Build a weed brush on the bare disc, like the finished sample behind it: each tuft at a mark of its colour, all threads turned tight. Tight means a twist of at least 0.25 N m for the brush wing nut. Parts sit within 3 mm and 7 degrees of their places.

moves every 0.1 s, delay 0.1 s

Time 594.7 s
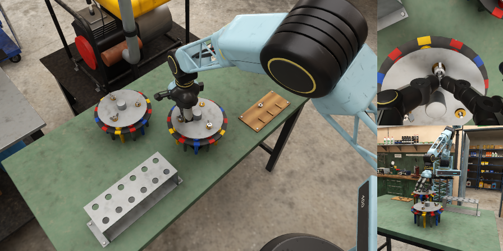C554 R495712416498600509472491596002t500486675i530595677m500512679r470595676e546570333

R487500495m500499499
R478500499t500496500m500501499
R471502507t500492500i500510495m500508500r500510495
R476502522t500489500i500517491m500512500r500519489
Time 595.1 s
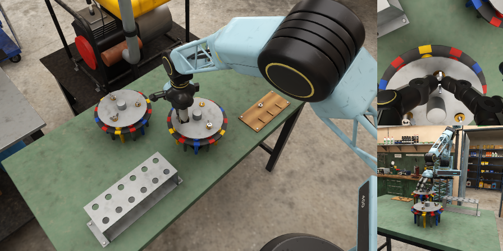C554 R487712415498600509472491595008t500481676i530596676m500513677r470596676e543574333

R487500534t500487500i500517490m500513500r500520488
R505499536t500485500i500515490m500512501r500519487
R520500529t500487500i500511492r500513490
R530500513t500490499i500512491r500509493
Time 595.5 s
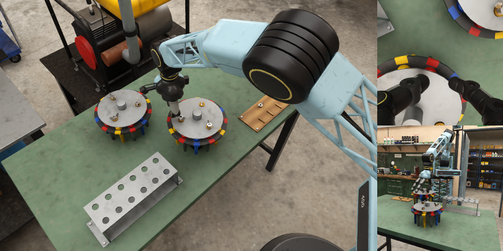C554 R487712427498600508472492595038t500465676i530616664m500527678r470619661e542579341

R533500498i500508493r500505496
R525500481t500497500m500501500e509481487
R513500470t500496501i500504497e504484480
R493501468t500498501i500505496e497492479
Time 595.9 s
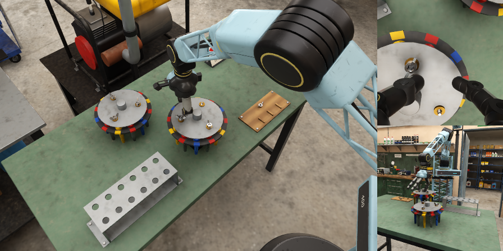C554 R496712424497600508472491596042t500464675i530621660m500529678r470624657e546573337

R479500476t500499501i500504496e491502483
R470501491t500500501i500501499
R469501506t500502501
R478500523t500504500i500503497
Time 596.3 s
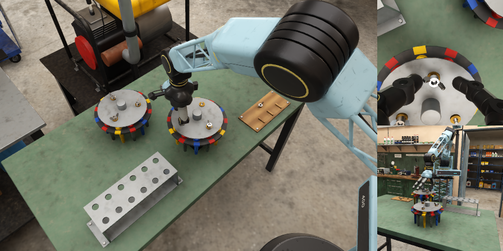C554 R488712417498600509471491595045t500461676i530623659m500529678r470624657e542576334

R494501532t500505500i500503497
R512500530t500505500
R524499520
R531499504t500503500
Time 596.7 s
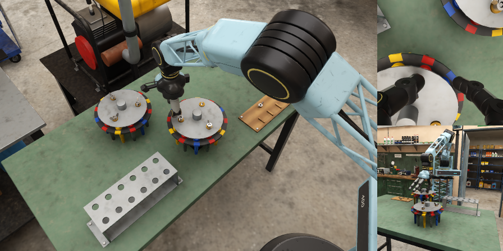C554 R488712428498600508471492595039t500467676i530622659m500529678r470624657e542579341

R531500490
R520501475
R505500467
R486501469
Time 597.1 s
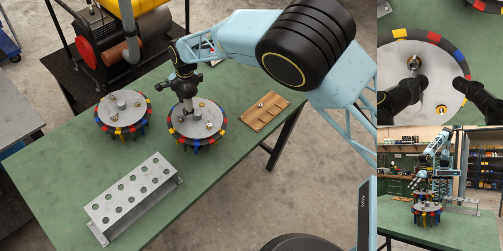C554 R496712421497600509472491595035t500471676i530622659m500529678r470624657e546572337

R474501479t500497500
R468501497
R470500512t500497500
R483500526e490520514
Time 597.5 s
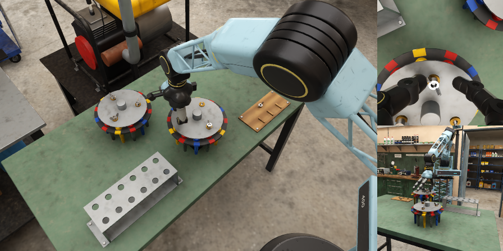C554 R487712418498600509471491595039t500467676i530622659m500529678r470624657e542577335

R498500532t500501500
R516500528
R527500517t500503500
R533500500t500504500
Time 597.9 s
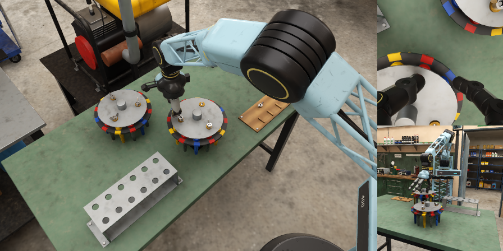C554 R487712428498600508472492596040t500466676i530622659m500529678r470624657e542579341

R530500485
R516501472t500501500
R499501466t500499500
R482501471t500497500
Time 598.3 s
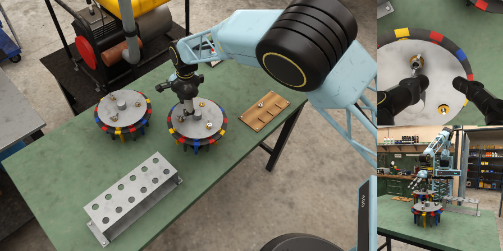C554 R496712421497600509472491595034t500472675i530622659m500529678r470624657e546572337

R472501483
R468500502t500496500
R472500517
R487500528t500499500
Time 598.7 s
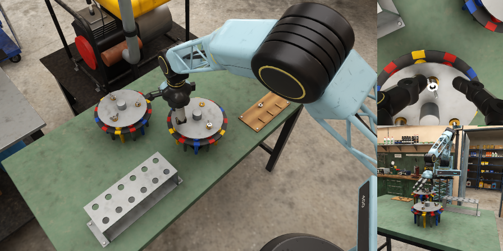C554 R485712419498600509471491595040t500466676i530622659m500529678r470624657e541577336

R504501531t500501500
R521500525e507500515
R531500513t500503500e511490507
R532500495e512482497
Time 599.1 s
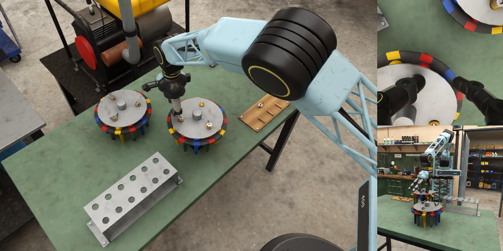C554 R488713428498600508472492596040t500466676i530622659m500529678r470624657e543579341

R527500480t500502500e511479489
R510501470e504484482
R494501468t500498501e498492480
R481501476t500497501e493501484
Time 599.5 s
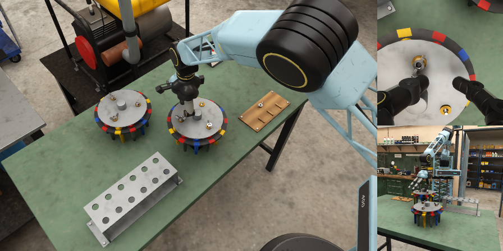C554 R495713420497600509472491595035t500471675i530622659m500529678r470624657e545572336

R477501487t500496501e491507491
R478500499e491511498
R481500507t500498500e492512504
R486500512e494512508
